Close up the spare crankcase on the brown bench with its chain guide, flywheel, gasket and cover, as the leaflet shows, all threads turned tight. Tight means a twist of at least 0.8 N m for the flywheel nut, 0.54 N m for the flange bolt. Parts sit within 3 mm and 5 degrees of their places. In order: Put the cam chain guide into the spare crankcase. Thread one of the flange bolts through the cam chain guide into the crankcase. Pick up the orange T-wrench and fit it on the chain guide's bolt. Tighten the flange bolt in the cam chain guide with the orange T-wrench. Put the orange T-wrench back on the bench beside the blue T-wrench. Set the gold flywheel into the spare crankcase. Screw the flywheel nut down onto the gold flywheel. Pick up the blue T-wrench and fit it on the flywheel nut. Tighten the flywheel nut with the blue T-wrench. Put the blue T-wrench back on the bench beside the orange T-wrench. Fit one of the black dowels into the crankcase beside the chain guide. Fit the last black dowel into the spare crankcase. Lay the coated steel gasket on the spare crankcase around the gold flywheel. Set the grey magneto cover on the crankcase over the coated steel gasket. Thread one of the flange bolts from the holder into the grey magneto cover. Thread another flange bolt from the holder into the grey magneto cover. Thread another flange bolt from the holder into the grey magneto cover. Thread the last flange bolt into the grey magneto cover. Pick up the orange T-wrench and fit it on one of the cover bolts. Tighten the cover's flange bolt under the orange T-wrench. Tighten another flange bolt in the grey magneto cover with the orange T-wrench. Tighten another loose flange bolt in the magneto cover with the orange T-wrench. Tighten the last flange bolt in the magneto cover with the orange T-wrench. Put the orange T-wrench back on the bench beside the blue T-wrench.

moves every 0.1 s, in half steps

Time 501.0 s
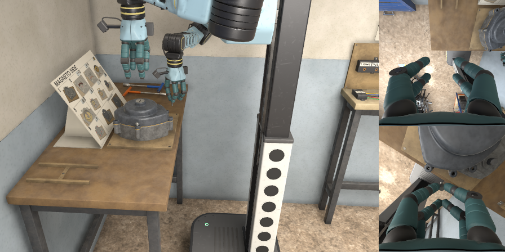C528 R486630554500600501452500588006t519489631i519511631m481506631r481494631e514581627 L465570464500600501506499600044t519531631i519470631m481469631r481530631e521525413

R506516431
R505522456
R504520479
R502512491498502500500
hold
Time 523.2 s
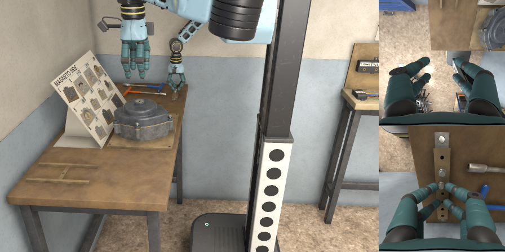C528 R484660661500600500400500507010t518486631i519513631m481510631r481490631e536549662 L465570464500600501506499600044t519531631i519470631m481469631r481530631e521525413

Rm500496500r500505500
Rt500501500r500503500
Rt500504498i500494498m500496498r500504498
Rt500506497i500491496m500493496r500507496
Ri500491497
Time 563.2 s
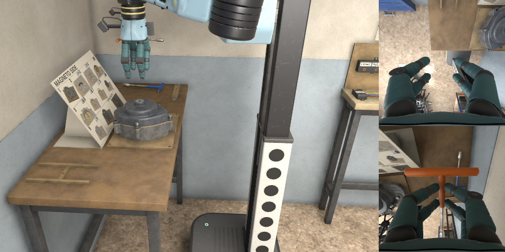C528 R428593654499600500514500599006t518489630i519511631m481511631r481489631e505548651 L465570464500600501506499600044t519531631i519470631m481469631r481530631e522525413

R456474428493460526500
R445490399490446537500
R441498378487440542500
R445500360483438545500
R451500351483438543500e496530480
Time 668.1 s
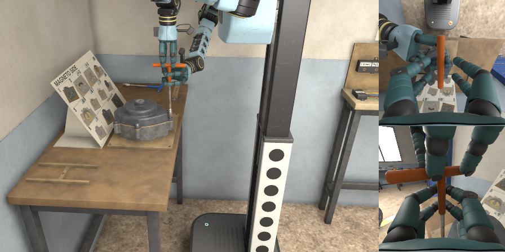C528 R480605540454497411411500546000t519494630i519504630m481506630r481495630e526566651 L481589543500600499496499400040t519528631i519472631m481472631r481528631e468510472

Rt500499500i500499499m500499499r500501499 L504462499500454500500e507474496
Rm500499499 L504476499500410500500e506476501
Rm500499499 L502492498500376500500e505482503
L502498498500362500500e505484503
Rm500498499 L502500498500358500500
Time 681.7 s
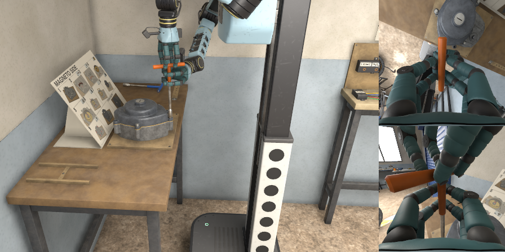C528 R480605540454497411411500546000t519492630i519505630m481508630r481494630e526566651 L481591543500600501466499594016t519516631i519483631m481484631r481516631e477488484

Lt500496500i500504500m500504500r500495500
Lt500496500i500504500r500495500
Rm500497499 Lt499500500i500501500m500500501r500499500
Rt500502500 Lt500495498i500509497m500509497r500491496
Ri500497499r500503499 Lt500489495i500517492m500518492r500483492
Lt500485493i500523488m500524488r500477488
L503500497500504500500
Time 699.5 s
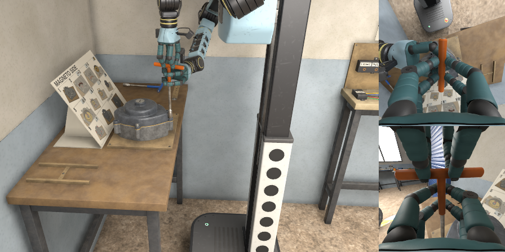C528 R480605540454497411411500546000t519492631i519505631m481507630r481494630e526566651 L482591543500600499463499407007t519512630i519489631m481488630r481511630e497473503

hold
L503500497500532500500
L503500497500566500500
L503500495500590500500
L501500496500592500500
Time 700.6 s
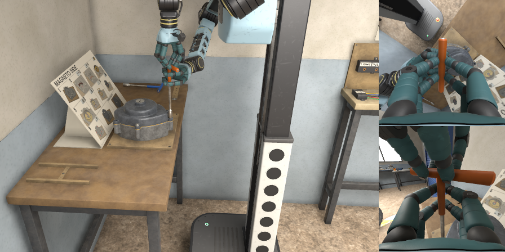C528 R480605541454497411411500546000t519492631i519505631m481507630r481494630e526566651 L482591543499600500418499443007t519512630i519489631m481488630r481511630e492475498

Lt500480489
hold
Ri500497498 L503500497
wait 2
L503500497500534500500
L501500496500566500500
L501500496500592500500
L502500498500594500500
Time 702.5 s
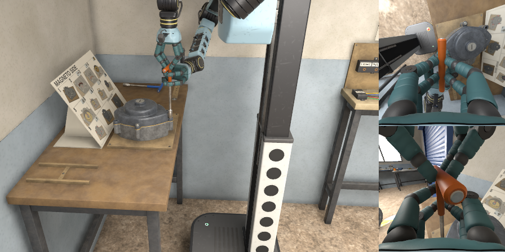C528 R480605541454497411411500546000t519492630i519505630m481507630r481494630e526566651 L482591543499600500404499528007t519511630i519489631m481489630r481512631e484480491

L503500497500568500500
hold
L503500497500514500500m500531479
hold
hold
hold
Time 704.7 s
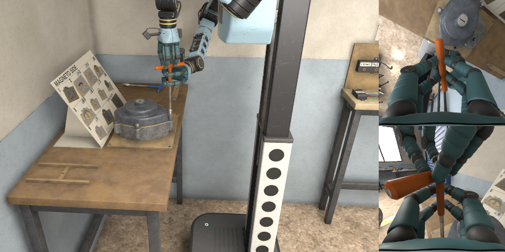C528 R480605540454497411411500546000t519492630i519505630m481507630r481494630e526566651 L482591543500600501460499592007t519510629i519488631m481492629r481515631e478487484

Lt499482491m500526483
hold
hold
L505502497500492500500
L505502497500480500500
L505502497500470500500
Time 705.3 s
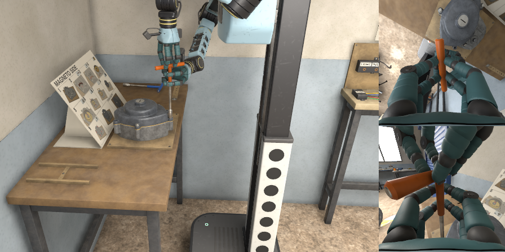C528 R480605540454497411411500546000t519492630i519505630m481507630r481494630e526566651 L482591543500600501456499590007t519511629i519488631m481492629r481514631e478487484

L503500497500468500500i500537474r500461473
L503500497500476500500
Rt500507497i500489495m500489495r500512495 Lm501529482r500464475
Rt500513493i500481489m500481489r500520489 L502498498
Rt500515492i500478487m500479487r500522487 L502494498
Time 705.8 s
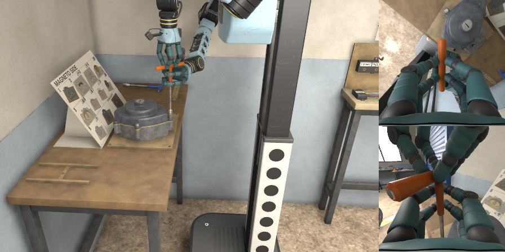C528 R480605540454497411411500546000t519493630i519504630m481506630r481495630e526566651 L482591542500600501443499582007t518511630i519489630m481490630r481512630e479486485

Rm500479488r500522487 L502490500
L504486499
L503484497
L503484497
L502484498
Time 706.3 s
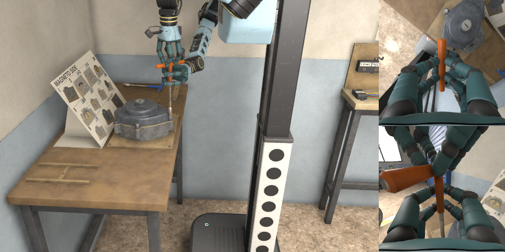C528 R480605540454497411411500546000t519493630i519503630m481506630r481495630e526566651 L482589543500600501443499582006t518512630i519489630m481489630r481512630e479485484

hold
hold
hold
hold
Rt500512494i500482490m500482490r500518489 L503498497500538500500
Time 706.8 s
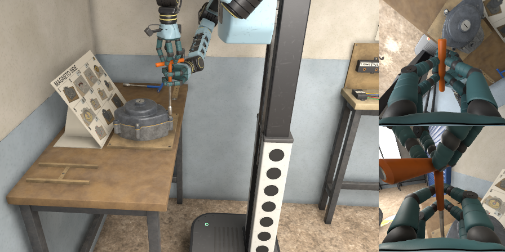C528 R480605540454497411411500546000t519493630i519504630m481506630r481495630e526566651 L482588543500600501443499582006t518512630i519489630m481489630r481512630e479484483

Rt500502498i500495496m500494496r500506496 L503498497500574500500
Rt500491500i500510500m500509500r500491500 L502498498500602500500
R502498498500498500500t500488501i500516501m500514501r500486501 L502498498500610500500e482526483
R505494503502496500500i500515502 L502500498500614502500
R506490509504494499500r500491501 L502498500500614500500
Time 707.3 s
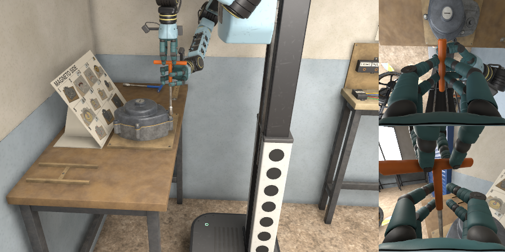C528 R480604541455497411411500545017t519483630i519516630m481516630r481484631e525566651 L482588543500600501505499600006t518512630i519489630m481489630r481512630e476489480

R509486514504492499500 L504498499500614500500
R510484516504490499500 L502498500500608500500
R510484516502490500500 L504498499502578500500
R509484514502490500500
hold
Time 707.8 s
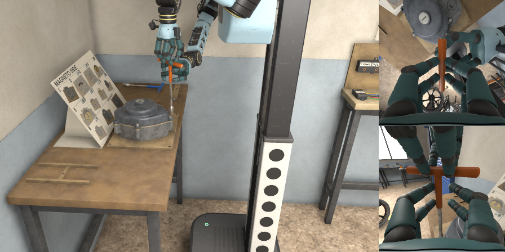C528 R482601544462500408408500538023t519480631i519520631m481520631r481480631e525560655 L482588543501600501567499575006t518512630i519489630m481489630r481512630e473494477

R505492503502496500500
hold
Rt499500500
L502500498
hold
hold
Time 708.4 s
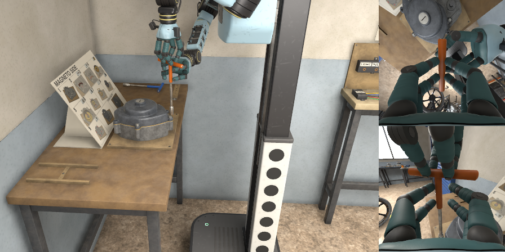C528 R482601545463500407407500537023t518480631i519520631m481520631r481480631e525558656 L482588543501600501567499574006t518512630i519489630m481489630r481512630e473494477

hold
hold
R503500497t501500500
R503500495
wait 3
R506500499 L498498498
R508500500 L496498499
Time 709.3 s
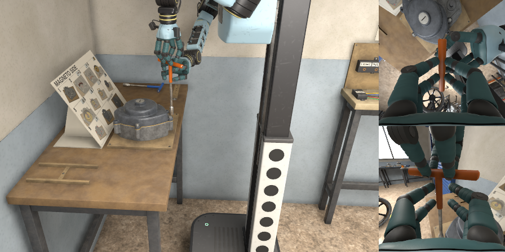C528 R482601544462500407407500538023t519480631i519520631m481520631r481480631e525559655 L482588543501600501567499574006t518512630i519489630m481489630r481512630e473495477

L496498499
hold
hold
hold
R503498497t500505500i500495500m500496500r500505500 Lt500482491i500534476m500527484r500466477
R504498499 Lt500485493i500531480m500524487r500469480
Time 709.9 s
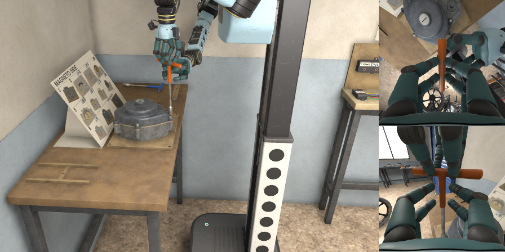C528 R483601545463500407407500537022t519481631i519519631m481519631r481481631e525558656 L481588543501600501567499574006t518512630i519489630m481489630r481512630e473495477

Rt500505500m500496500r500505500 Lt500486494i500529482m500522489r500471482
Rt500505500i500495500m500496500r500505500 Lt500487495i500527483m500520490r500473484
Rt500505500i500495500m500496500r500505500 Lt500488495i500526484m500519490
Rt500505500i500495500m500496500r500505500 Lt500488495i500525485m500519491r500475485
Rt500505500i500501500m500495500r500505500 Lt500488495i500524486m500518491r500475486
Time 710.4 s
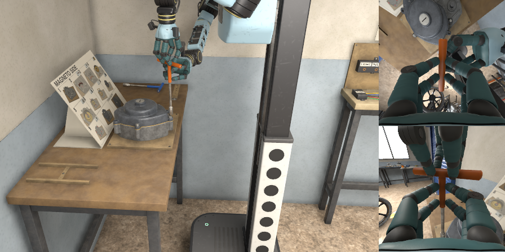C528 R483601545462500407407500538009t519488631i519513632m481514631r481488631e525558656 L481588543501600501567499574007t518512630i519489630m481489630r481512630e473495477

Rt500503499i500495498m500496499r500504499 Lm500518492r500476487
Rt500508496i500486494m500487494r500512494 Lt500489496i500523487
Rt500512493i500477489m500479489r500519490 Lm500517492
Rt500514493i500476488m500477488r500521488 Lt500494498i500512495m500509497r500488495
Rt500513494m500479489r500520489 Lt500499500i500499500m500501500r500501500
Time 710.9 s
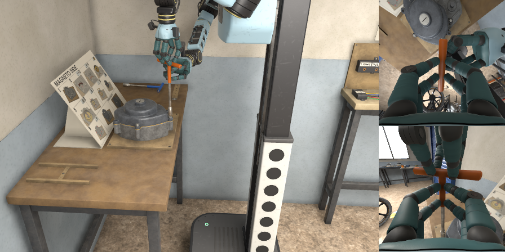C528 R483601545462500407407500538003t519491630i519511630m481511630r481491630e525558656 L481588543501600501567499574007t518513631i519489630m481488630r481511630e473495477

Rt500507497i500487494m500488495r500512494 Lt500504500i500493501m500497500r500506501
Rt500508497i500487493m500487494r500513493 Lt500509501i500486503m500490501r500513503
Rt500499503i500501503m500501503r500499503 Lt500508501i500489502m500491501r500510502
Rt500500503 Lm500493501r500507501
Rt500502502i500499502m500499502r500501502
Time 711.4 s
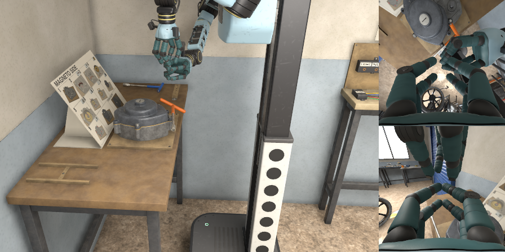C528 R483601545463500407407500537000t519493631i519507631m481508631r481494631e525558656 L481588543501600501567499574020t518518631i519482631m481482631r481518631e473495477

Ri500497500m500496500
Rt500507497i500490496m500491496r500510496 Lt500501500
Rt500505498i500493498m500495498r500506498
hold
Ri500494497m500495498
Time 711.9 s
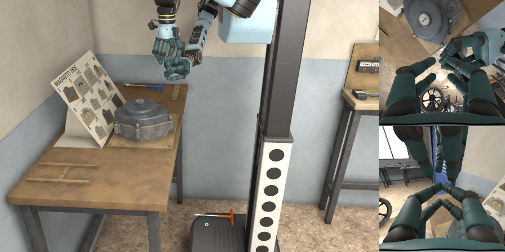C528 R483601545462500407407500538000t519495632i519507632m481507631r481494632e525558656 L481588543501600501567499574022t518520631i519481631m481481631r481519631e473495477

Rt500504498i500494497m500496498
hold
Rt500503498
Rm500495498r500505497
Rm500494498r500506497
hold
R506500509
R514502526
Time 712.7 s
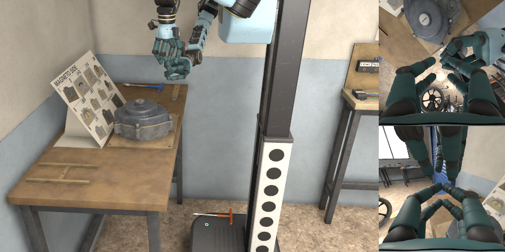C528 R483601546463500407407500537000t519494631i519507631m481507631r481495631e525558656 L481588543501600501567499574022t518520631i519481631m481481631r481519631e473495477

R521502542m500495497r500505497
R523502550
R526502564t500500499i500498498m500498498r500502498
R526500580t500490500i500508499m500508500r500492500
R525498597t500481500i500518500m500517501r500482501
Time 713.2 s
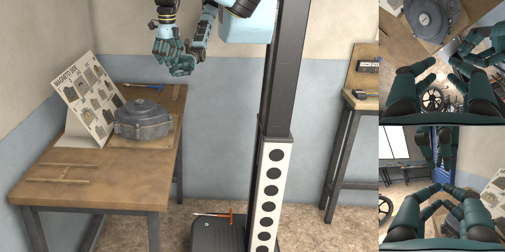C528 R488601560462501407407500538004t519489631i519510631m481510631r481491631e530550661 L481588543501600501567499574022t518520631i519481631m481481631r481519631e473495477

R525496605t500481500i500519500m500518500r500480500
R527496607m500513500
R527496607r500493500
R523496585t500499500
R513498548
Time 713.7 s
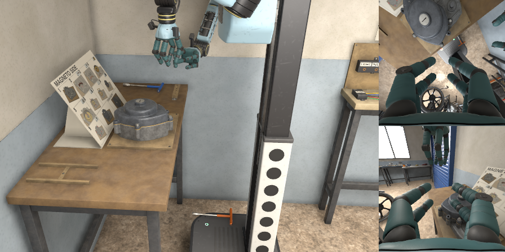C528 R493601581462501407407500538037t519473631i519526631m481526631r481474631e540538666 L481588543501600501567499574022t518520631i519481631m481481631r481519631e473495477

Ri500499500
Rt500501500
R502498498m500499500
hold
hold
hold
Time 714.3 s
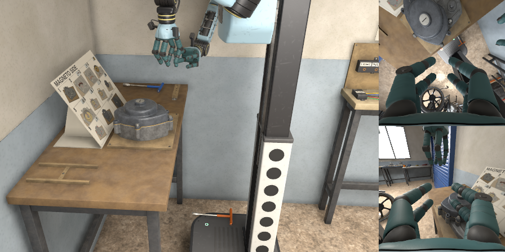C528 R493601582463500407407500537035t519474631i519526631m481525631r481474631e540537666 L481588543501600501567499574022t518520631i519481631m481481631r481519631e473495477

hold
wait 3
B498500500
B488500500
B473500500
B463500500
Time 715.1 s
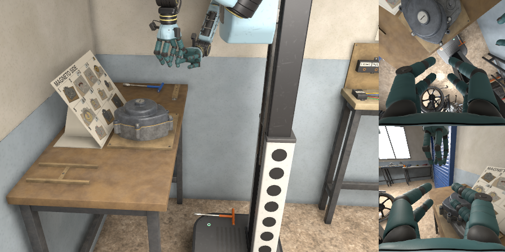C528 R496601582463501407407501537035t519474631i519526631m481525631r481474631e546537665 L484589543502600501567498575022t518520631i519481631m481481631r481519631e478495476

B464500500
B477500500
hold
hold
hold
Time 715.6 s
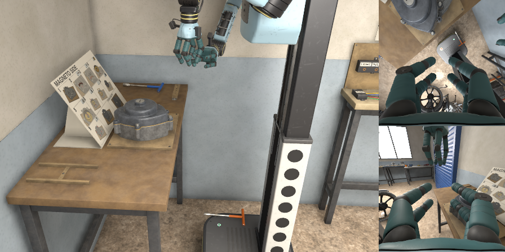C528 R512600581462500407407499538035t519474631i519525631m481525631r481474631e556537665 L500587542500600501567500574023t518520631i519481631m481481631r481519631e488495476

hold
hold
hold
hold
hold
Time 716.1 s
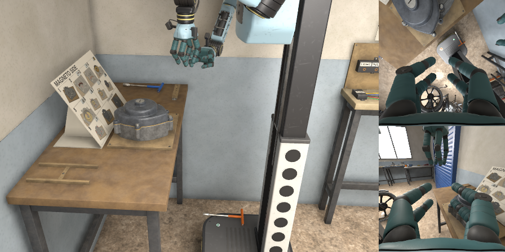C528 R509601581462500407407500538035t519474631i519525631m481525631r481474631e556537665 L497588542501600501567499574023t518520631i519481631m481481631r481519631e488495476

hold
hold
hold
hold
B499500500
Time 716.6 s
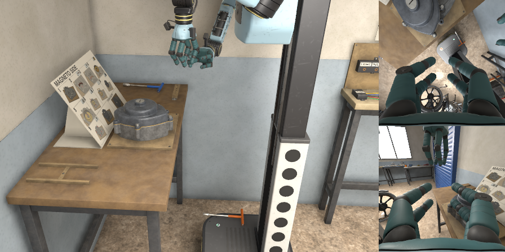C528 R508601581463500407407500537035t519474631i519525631m481525631r481474631e556537665 L496588542501600501567499575023t518520631i519481631m481481631r481519631e488495476

B491500500
B478500500
B463500500
B451500500
R516496497 B443500499
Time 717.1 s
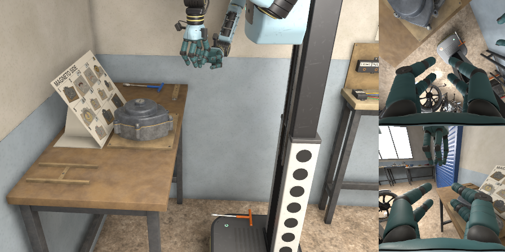C528 R521601580463500407407501537035t519474631i519525631m481525631r481474631e570536664 L509588541502600501567498575023t518520631i519481631m481481631r481519631e502494475

B442500499
B447500500
B457500500
B470500500
B486500500
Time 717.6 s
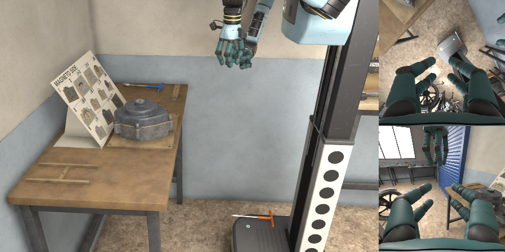C528 R549600579462500407407500538035t519474631i519525631m481525631r481474631e595537662 L537588540500600501567499574023t518520631i519481631m481481631r481519631e527495473

hold
hold
hold
hold
hold
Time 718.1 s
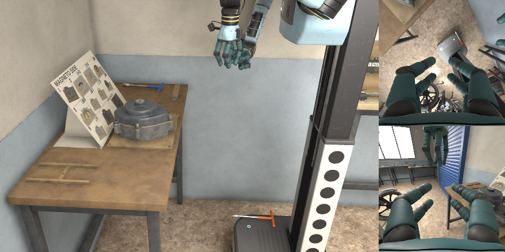C528 R547601579462500407407500538035t519474631i519525631m481525631r481474631e595537662 L535588540501600501567499574023t518520631i519481631m481481631r481519631e528495473

hold
hold
hold
hold
hold
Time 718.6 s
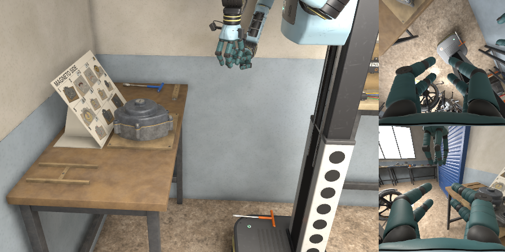C528 R548601579462500407407500538035t519474631i519525631m481525631r481474631e596537662 L536588540501600501567499574023t518520631i519481631m481481631r481519631e528495473

hold
hold
R500540490523498509500t500505500i500496500m500495500r500506500
R492582481545498521500
R489614476561494528500t500505500i500496500
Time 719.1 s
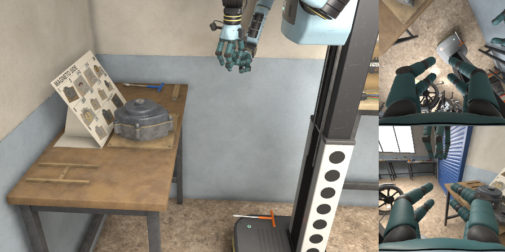C528 R548607578463508408407492537029t519478631i519523631m481522631r481478631e594539662 L536588540501600501567499574023t518520631i519481631m481481631r481519631e528495473

R491622477566490531500i500497500m500497500r500504499
R496620482568486528500t500507498i500490497m500490497r500511496
R501616487568482528500t500502499i500497499m500497499r500504499
R504612491567476526500t500499501i500500501m500501501r500498501
R507608494565472527500
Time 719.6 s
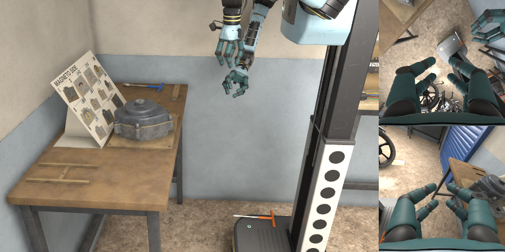C528 R546633574467543416410459515018t519482630i519517630m481516630r481484630e589548659 L536588540501600501567499574023t518520631i519481631m481481631r481519631e528495473

R510602498565470525500t500498501m500503501r500496501
R513598501562466523500
R515592505562462521500
R516588507562460519500
R517582511559458518500
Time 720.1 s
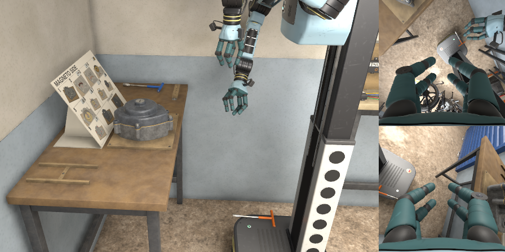C528 R549655576476572435421446470023t519480631i519519631m481519631r481480631e583556654 L536588540501600501567499574023t518520631i519481631m481481631r481519631e528495473

R519576510558454514500
R519568514555452510500
R520562516555450508500e425514457
R521556520555448506500e426512453
R523550522552446503500e432514449
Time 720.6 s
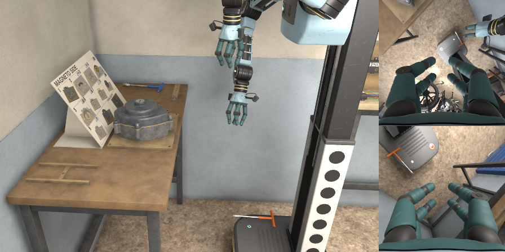C528 R553670579487591462444461427023t519480631i519519631m481519631r481480631e569560646 L536588540501600501567499574023t518520631i519481631m481481631r481519631e528495473

R524544524551444501500e444518451
R525536521549444498500e462524455
R525530519548442494500e477530458
R524522515545446490500e490532461
R519514510531462491500e501526475
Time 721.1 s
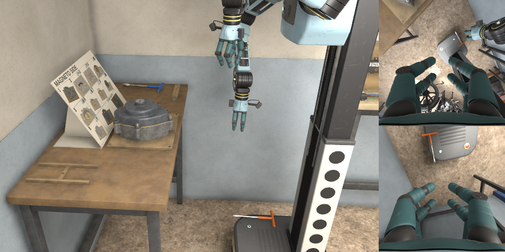C528 R557679585497600493480492402023t519480631i519519631m481519631r481480631e561565637 L536588540501600501567499574023t518520631i519481631m481481631r481519631e528495473

R513508505517480494500e508518488
hold
hold
hold
hold
L502502498
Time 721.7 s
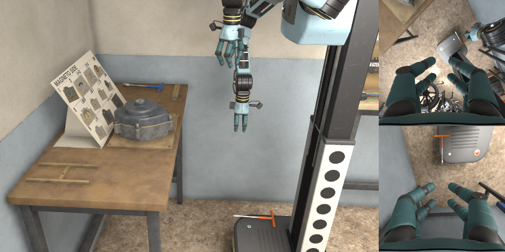C528 R559680586500600500489500401023t519480631i519519631m481519631r481480631e562567636 L536588540501600501567499574023t518520631i519481631m481481631r481519631e528495473

R502504498e500506502 L502506498e500508500
R502512500e500514502 L502512498e500514500
R502520500e500522502 L502520498e500524498
R502528500e500528500 L502528498e500532498
R502536498e500538500 L503536497e500540500
